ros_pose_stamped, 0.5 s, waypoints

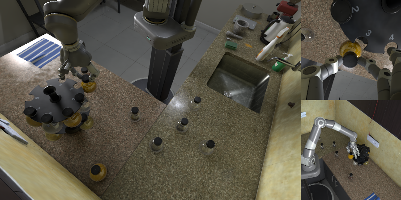R 569 144 263, -3 -3 -100, 64 -77 0, 33, tips 0 -31 175, 30 95 176, 0 25 178, -30 95 176. Camera 659 682 840, -39 -39 -83, -80 59 10
pose: {position: {x: 0.5688, y: 0.1442, z: 0.2625}, orientation: {x: 0.939, y: 0.342, z: -0.019, w: 0.008}}
gripper: {position: 0.0328}
thumb: {thumb_x: 0.0000, thumb_y: -0.0309, thumb_z: 0.1754}
index: {index_x: 0.0303, index_y: 0.0950, index_z: 0.1764}
middle: {middle_x: 0.0000, middle_y: 0.0253, middle_z: 0.1777}
ring: {ring_x: -0.0303, ring_y: 0.0946, ring_z: 0.1761}

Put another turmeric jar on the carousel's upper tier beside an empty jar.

pose: {position: {x: 0.5924, y: 0.1483, z: 0.2633}, orientation: {x: 0.940, y: 0.341, z: -0.018, w: 0.009}}
gripper: {position: 0.0180}
thumb: {thumb_x: 0.0000, thumb_y: -0.0165, thumb_z: 0.1708}
index: {index_x: 0.0303, index_y: 0.0949, index_z: 0.1765}
middle: {middle_x: 0.0000, middle_y: 0.0035, middle_z: 0.1698}
ring: {ring_x: -0.0303, ring_y: 0.0941, ring_z: 0.1763}
